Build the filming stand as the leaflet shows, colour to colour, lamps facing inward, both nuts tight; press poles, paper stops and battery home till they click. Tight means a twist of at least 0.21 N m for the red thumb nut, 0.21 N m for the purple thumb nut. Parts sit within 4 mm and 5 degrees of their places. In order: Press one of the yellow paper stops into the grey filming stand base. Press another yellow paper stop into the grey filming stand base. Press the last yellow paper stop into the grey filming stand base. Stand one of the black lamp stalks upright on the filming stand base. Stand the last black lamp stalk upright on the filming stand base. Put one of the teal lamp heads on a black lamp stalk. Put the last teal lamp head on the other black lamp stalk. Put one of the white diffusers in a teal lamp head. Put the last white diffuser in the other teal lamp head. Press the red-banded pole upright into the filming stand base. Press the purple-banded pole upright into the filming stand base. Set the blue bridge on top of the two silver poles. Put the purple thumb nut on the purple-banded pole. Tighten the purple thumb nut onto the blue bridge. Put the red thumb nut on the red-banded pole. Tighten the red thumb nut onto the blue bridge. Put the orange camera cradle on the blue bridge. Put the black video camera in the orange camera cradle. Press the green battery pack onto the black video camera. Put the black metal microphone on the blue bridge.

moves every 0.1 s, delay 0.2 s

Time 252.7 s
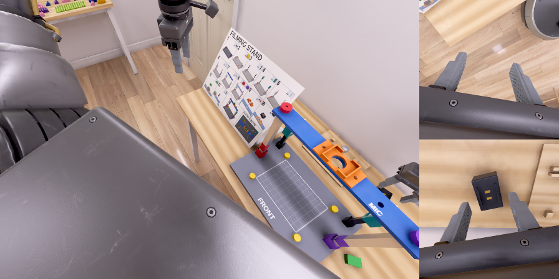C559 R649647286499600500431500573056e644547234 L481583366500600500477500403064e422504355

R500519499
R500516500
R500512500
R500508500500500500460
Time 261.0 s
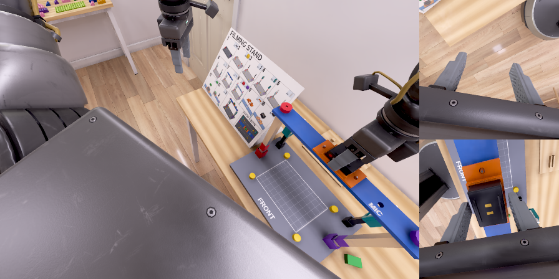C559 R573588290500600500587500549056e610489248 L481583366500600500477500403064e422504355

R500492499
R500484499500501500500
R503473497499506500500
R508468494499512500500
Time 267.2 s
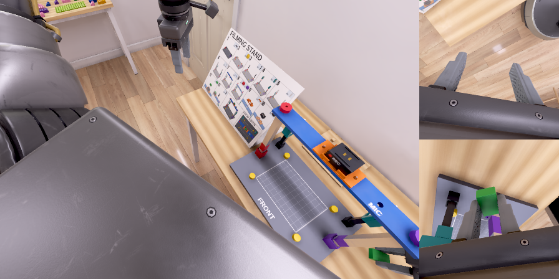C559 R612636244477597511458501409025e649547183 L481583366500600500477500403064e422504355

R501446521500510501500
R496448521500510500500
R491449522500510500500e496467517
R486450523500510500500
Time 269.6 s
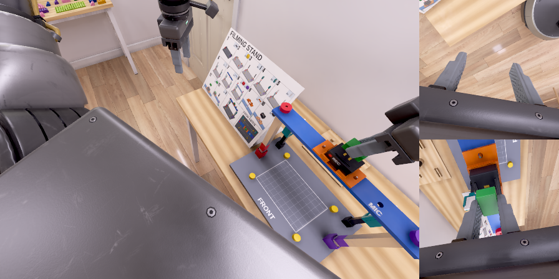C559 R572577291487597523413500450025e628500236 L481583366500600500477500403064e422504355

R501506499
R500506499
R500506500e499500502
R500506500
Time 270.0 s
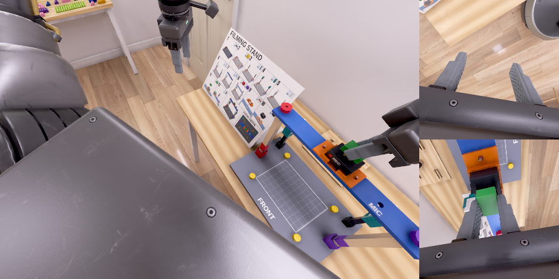C559 R572579290487597523413500450025e629501236 L481583366500600500477500403064e422504355

R500506500
R500506499
R500506500
R500506500
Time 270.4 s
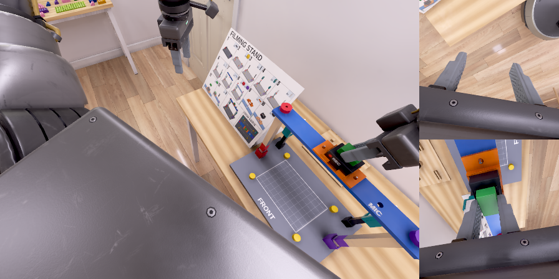C559 R572581290487597523413500450025e629503237 L481583366500600500477500403064e422504355

R500509500
R500510500499500500500
hold
hold
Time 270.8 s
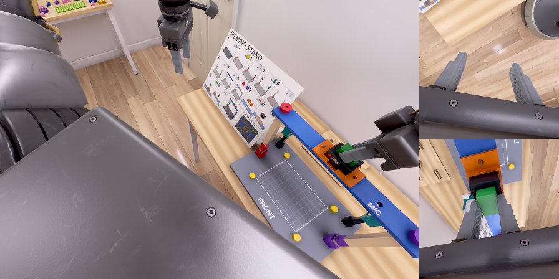C559 R573582291487596523413501451025e629503238 L481583366500600501477501403064e422504355

hold
R501504500
R500500500499500500513
hold
R500499499
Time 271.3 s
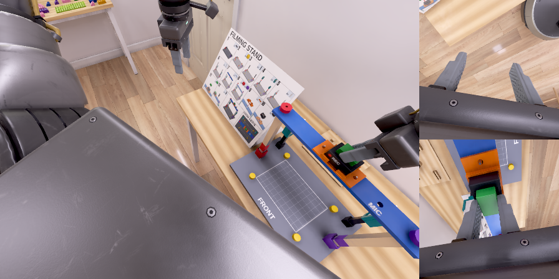C559 R572582290487597522413500451025e629503237 L481584366500600500477500403064e422504355

hold
R500498500
R500492501
R501484501
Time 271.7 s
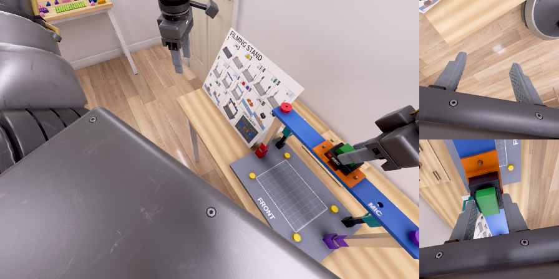C559 R572582290487597522413500451038e629503237 L481583366500600500477500403064e422504355

R503473502499498499500
R507467504498496499500
R516472510498495499500
R526485517498495499503e497494496
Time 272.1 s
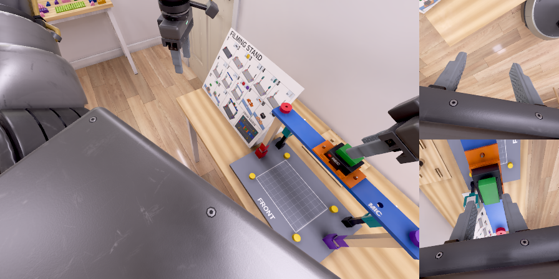C559 R574572291488597521414500448038e627498234 L481583366500600500477500403064e422504355

R536503525497494498500
R541516529497492497500
R543527530497492497500
R542532529497492497500
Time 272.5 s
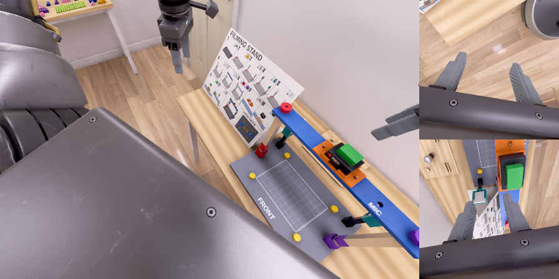C559 R586571300488598516419500441041e627498236 L481583366500600500477500403064e422504355

R540536527498492497500
R539538526498492497500e496518524
R538541526498492497500
R536542525498492496500
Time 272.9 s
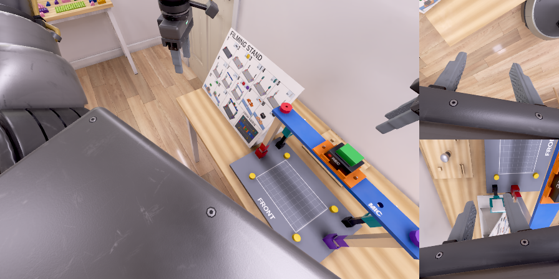C559 R603584311489599510427499432041e627506245 L481583366500600500477500403064e422504355

R534546523498492496500
R531548522498492496500
R528551519498492496500
R524553517498492496500
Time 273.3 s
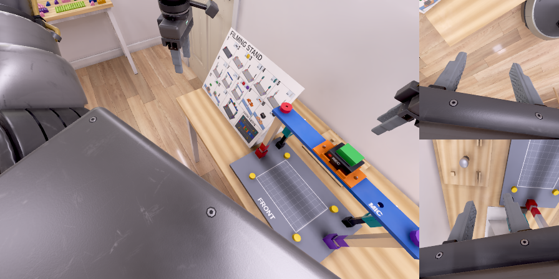C559 R617602321493600506435499424041e624517256 L481583366500600500477500403064e422504355

R520556514498492496500
R516556511498492496500
R510551507498493496500
R506543504499495497500
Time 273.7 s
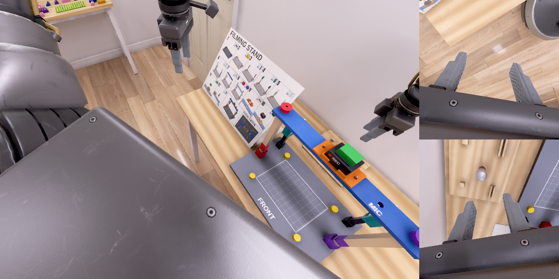C559 R626623326497600501444499417041e619532267 L481583366500600500477500403064e422504355

R502531501500496498500
R501520500e500519502
R500510500500499499500
hold
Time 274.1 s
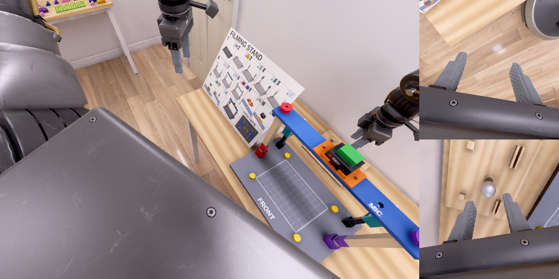C559 R627636327499600500449500414041e617540270 L481583366500600500477500403064e422504355

hold
hold
R500505500
R501511500
R501518500
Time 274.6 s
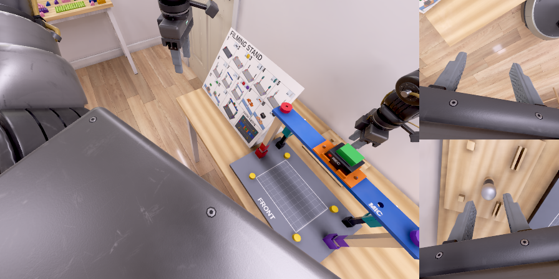C559 R627638328500600500449500414041e617543271 L481583366500600500477500403064e422504355

R500521500
R500521500e497520501
R500518499e498518500
R500513499
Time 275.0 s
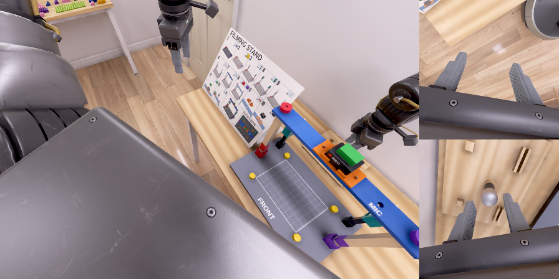C559 R628645328500600500449500414041e616550272 L481583366500600500477500403064e422504355

R500509500500500500460
hold
hold
hold
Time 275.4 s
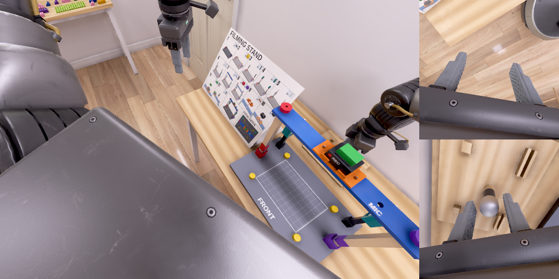C559 R628650328500600500449500414041e615553273 L481583366500600500477500403064e422504355

hold
hold
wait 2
R500493500
R500485500
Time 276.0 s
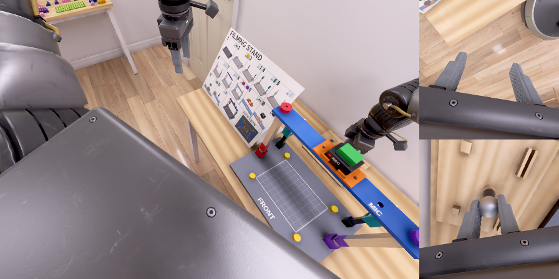C559 R628650328500600500449500414024e615554273 L481583366500600500477500403064e422504355

R500476499
R498470498
R496461494
R493453489
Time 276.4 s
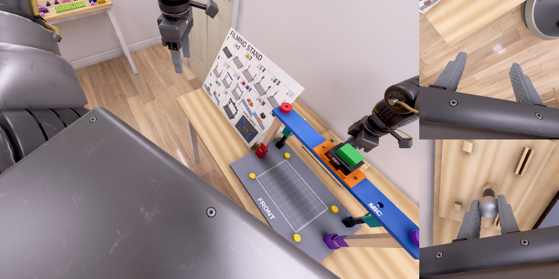C559 R628645327500600500449500414024e616550272 L481583366500600500477500403064e422504355

R488449482
R484449477
R481452473e515461473
R479454470e510456473
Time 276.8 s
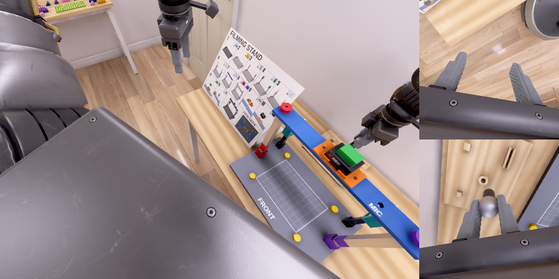C559 R625628323500600500449500414024e622537265 L481583366500600500477500403064e422504355

R477457466e509458471
R476459465e506460471
R475461463e503461471
R474462462e502465470
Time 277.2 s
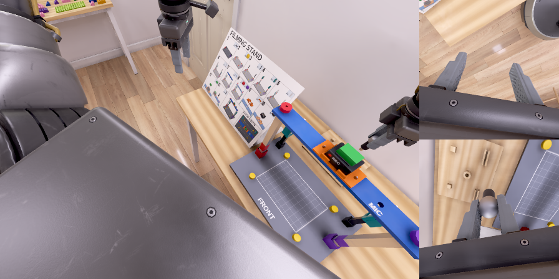C559 R617609312500600501449501414024e627520254 L481583366500600500477500403064e422504355

R472464461e502469470
R472465461e497466470
R472466460e494465469
R471467459
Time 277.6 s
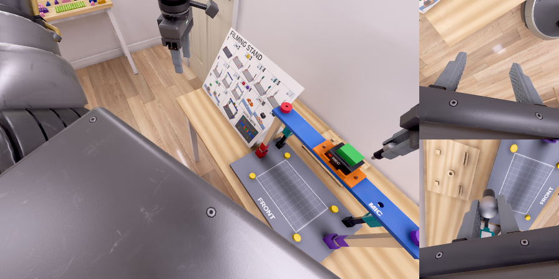C559 R606593297500600501449501414024e629506242 L481583366500600500477500403064e422504355

R471469458
R472473459
R475481463
R479490470e497488482 L500500500
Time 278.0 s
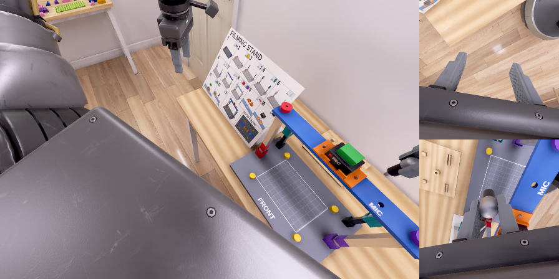C559 R595580281500600501449501414024e627494229 L481583366500600500477500403064e422504355

R485500479
R490506487
hold
hold
